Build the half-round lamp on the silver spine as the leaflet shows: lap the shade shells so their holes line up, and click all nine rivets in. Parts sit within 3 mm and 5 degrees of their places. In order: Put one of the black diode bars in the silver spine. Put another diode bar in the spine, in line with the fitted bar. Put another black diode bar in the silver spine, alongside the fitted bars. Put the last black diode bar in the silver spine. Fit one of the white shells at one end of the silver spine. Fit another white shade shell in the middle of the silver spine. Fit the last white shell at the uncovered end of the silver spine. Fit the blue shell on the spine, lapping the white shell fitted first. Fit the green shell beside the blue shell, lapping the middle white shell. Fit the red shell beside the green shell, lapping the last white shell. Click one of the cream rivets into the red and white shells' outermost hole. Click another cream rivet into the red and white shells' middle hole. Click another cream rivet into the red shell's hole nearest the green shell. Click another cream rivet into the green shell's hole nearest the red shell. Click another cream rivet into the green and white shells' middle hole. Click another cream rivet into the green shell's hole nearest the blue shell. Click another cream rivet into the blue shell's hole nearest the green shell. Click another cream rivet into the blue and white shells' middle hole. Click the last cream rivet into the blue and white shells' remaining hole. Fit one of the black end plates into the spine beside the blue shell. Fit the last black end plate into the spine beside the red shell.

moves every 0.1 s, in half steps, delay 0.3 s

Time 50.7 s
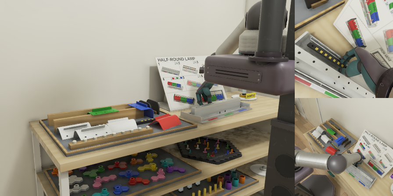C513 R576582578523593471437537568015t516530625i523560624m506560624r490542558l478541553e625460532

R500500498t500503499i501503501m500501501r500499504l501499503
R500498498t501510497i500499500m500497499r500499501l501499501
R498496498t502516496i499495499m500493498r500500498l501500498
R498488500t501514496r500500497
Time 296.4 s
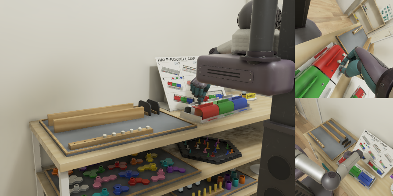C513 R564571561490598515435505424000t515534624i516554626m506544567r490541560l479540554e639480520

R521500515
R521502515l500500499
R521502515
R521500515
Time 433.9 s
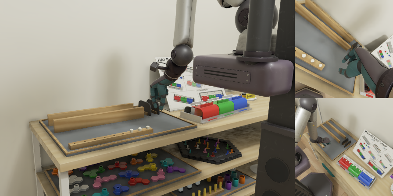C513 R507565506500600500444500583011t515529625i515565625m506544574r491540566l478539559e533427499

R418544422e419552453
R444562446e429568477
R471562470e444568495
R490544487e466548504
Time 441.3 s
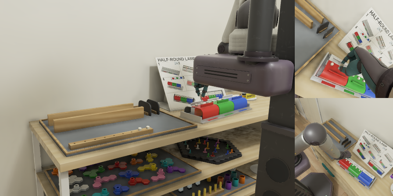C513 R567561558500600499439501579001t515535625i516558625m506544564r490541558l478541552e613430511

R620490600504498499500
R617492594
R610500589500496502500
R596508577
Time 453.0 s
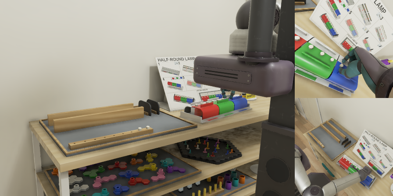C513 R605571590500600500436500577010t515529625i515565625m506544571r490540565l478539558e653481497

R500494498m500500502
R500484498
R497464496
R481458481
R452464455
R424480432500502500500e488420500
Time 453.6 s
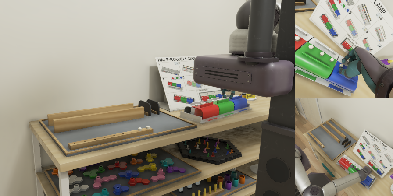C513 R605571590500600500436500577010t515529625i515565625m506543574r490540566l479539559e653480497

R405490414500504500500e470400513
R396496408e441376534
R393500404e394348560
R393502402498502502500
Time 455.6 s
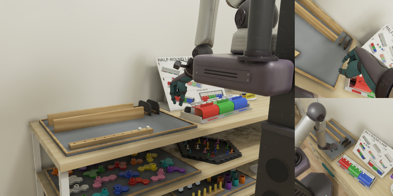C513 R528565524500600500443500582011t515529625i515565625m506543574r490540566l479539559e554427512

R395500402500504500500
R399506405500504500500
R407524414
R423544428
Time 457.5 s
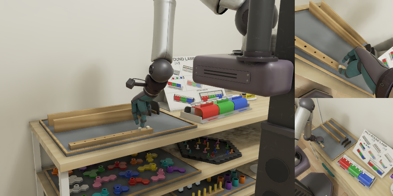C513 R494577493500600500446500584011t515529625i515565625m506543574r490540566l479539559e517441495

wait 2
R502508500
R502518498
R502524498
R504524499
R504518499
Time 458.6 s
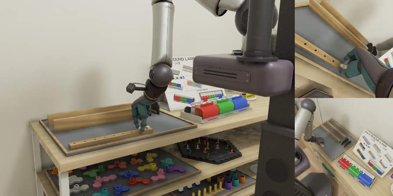C513 R494581493500600500446500584011t515529625i515565625m506543574r490540566l479539559e515446497

Rt500506500i500495500
hold
Rt500506500i500495500
Rt500505500i501494500
Rt500505500
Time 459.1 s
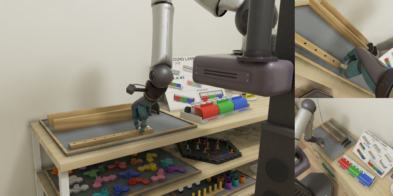C513 R494581493500600500446500584007t515531625i515563626m506543574r490540566l479539559e515446497

Rt500503499i500497499
Rt501507497i501494497m500500498r500500498l500500499
Rt501508497i501493497m500500497r500500497l500500497
Rt501509497i502492497
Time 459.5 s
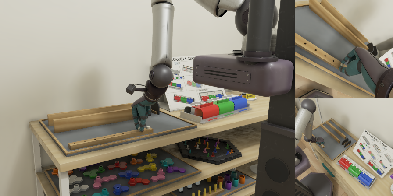C513 R494581493500600500446500584002t515534625i516559626m506543574r490540566l479539559e515446497

Rm500500497r500500497l501500497
Rm500500497r500500497
Rm500500497l500500498
Ri500492498m500500497r500500497l500500498
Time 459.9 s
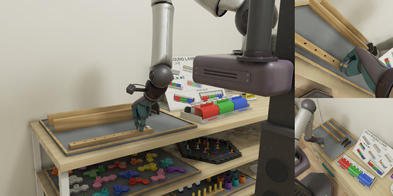C513 R494581493500600500446500584001t515535624i516559625m506544572r490540564l479539557e515446497

hold
Rm500500497r499501498l500501498
R502496500
R502474500
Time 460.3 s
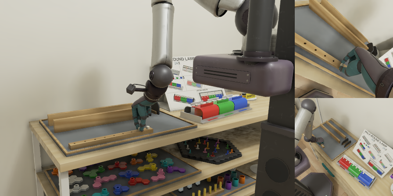C513 R494581493500600500446500584001t515535624i516559625m506544568r491540560l479539554e515446497

R504446501m500501499r500501499l500501499
R511412506
R523394516
R549404539500498500500
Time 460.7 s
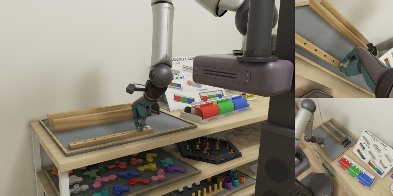C513 R494579493500600500446500584001t515536624i516559626m506544565r490541559l479540553e516442496

R575430563e601424522
R597460583e602454550
R609480593500496500500e604476566
R613492595
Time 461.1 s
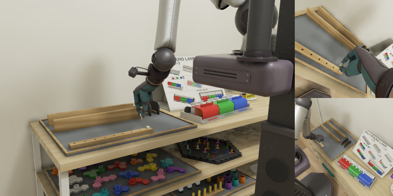C513 R498564496500600500446500584001t515536624i516559626m507545565r490541558l478541552e529426494

R615498594
R615498594500498500500
R615500596500496500500
R615498596
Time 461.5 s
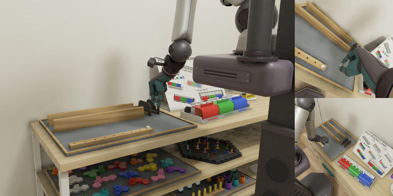C513 R515561511500600500444500583001t515536624i516559626m507545565r490541558l478541552e546423504

R615500596500496500500
R615498596
R615500596500496500500
R615498596500496500500
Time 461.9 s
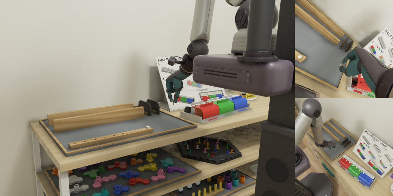C513 R530561525500600500443500582001t515536624i516559626m507545565r490541558l478541552e560423510

R615498596500496500500
R615498596500496500500
R615500596e667536482
R615500596500496500500e684554472
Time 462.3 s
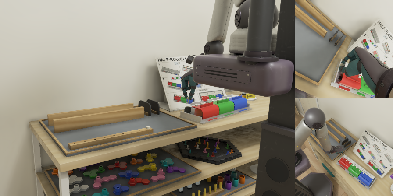C513 R548561541500600500441500581001t515536624i516559626m507545565r490541558l478541552e582423513

R615500596e709582453
R616498598502496500500
R620496600
R624492601
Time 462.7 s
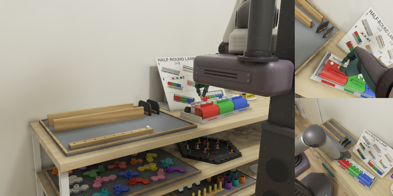C513 R568561558500600499439501579001t515536624i516559626m507545565r490541558l478541552e616431510

R624490599504500499500
R620492598502498500500
R613496595
R608502592e526610496
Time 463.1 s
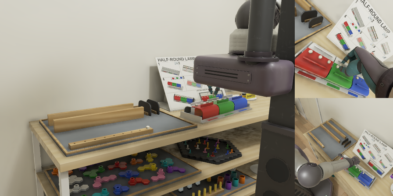C513 R587561574500600499438501578001t515536624i516559626m507545565r490541558l478541552e647457498

R597508583500496502500e510598509
R571518559
R542524534
R521528517
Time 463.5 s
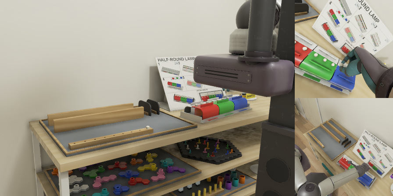C513 R603561588500600500437500578001t515536624i516559626m507545565r490541558l478541552e653471495

R510528509
R505520503i501491497r500501499
hold
hold
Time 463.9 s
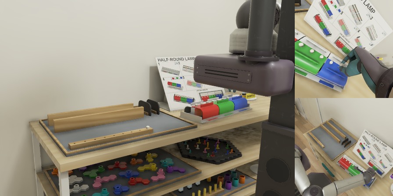C513 R612564596499600500436500577001t515536624i516559626m507545565r490541558l478541552e653481497

R500500498
hold
hold
hold
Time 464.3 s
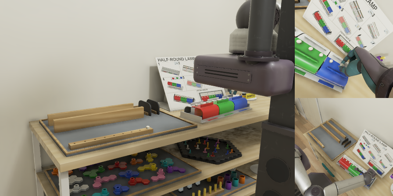C513 R613567597500600500436500577001t515536624i516559626m507545565r490542557l478541552e653483498

hold
R498496498
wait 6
R499504496504500501500
R499510496507500503500
R501514496507500505500
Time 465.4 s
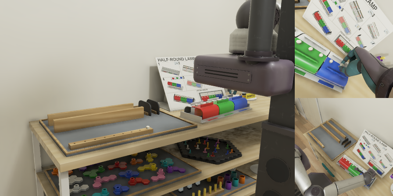C513 R613567597500600500436500577001t515536624i516559626m507545565r490542557l478541552e653483498

R499514496
R499516496
R498516498
R500512498
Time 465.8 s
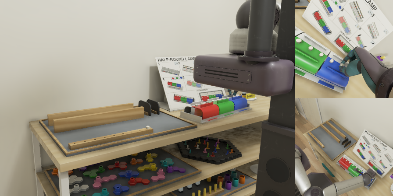C513 R613569597498600503436496577001t515536624i516559626m507545565r490542557l478541552e654486496

hold
hold
hold
hold
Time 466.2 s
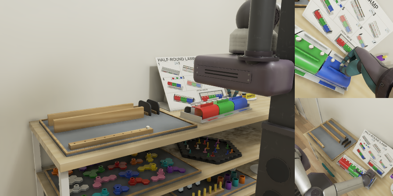C513 R613571597497600503436496577001t515536624i516559626m507545565r490542557l478541552e653487496

Rt500504499i501495499
Rt501500500i500499500
Rt500498500i500502500
Rt500497500i500503500
hold
Rt500498500
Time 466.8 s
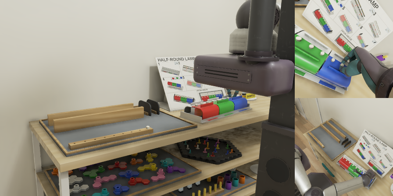C513 R613571597497600503436496577003t516534625i516560626m507545565r490542557l478541552e653488496

Rm500500502r500499504l500498502
Rt500499500m500499507l500498505
Rr500499503
Rm500501504r500498504
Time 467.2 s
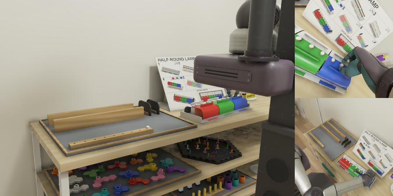C513 R613571597497600503436496577007t515532624i516562626m506545565r490542557l478541552e653488496

Rm500500502l501500502
Rm500500502r500499503
R498494498500500498500r500500502l501500502
R498488498497500496500
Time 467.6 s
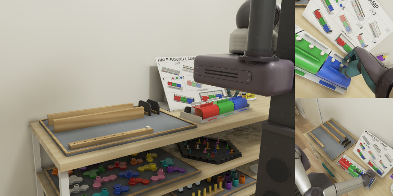C513 R613571597497600503436496577007t515531624i516563626m507545571r490540562l478539557e653488496

R498484498495500497500m500500501r500501501
R498482498495500497500l500500501
R498486498495500497500
R500490498r500500501
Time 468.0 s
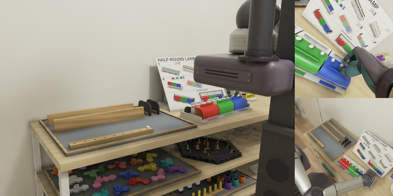C513 R613571597498600502436497577007t515531624i516563626m507544573r490540565l479539559e653486497

hold
hold
hold
Rt500505500i501493500
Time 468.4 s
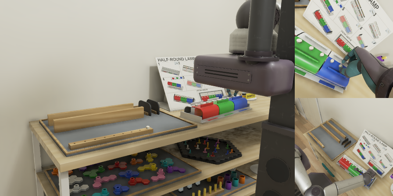C513 R613569597500600500436500577007t515531624i516563626m507544574r490540566l479539559e652484498

hold
Rt500505500i501493500
Rt500505500i501493499
Rt500505500i500494499
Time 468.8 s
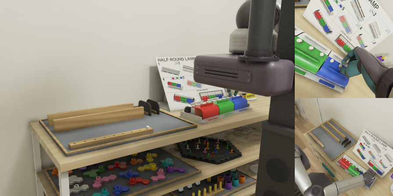C513 R613568597500600500436500577001t515534625i516558626m507544574r490540566l479539560e652483498

Rt500505500
Ri500499500
R500506498t500506498i501494498r500500499
R499512496m500500497r500500497l500500498
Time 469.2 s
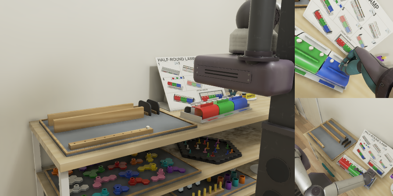C513 R613568597500600500436500577000t515539625i517552626m507544574r490540566l479539560e652483498

R501518496
R503520493m500500497r500500497l501500497
R505526491t501508497i502492497m500500497l501501498e502522498
R507530491r500501498e503524493
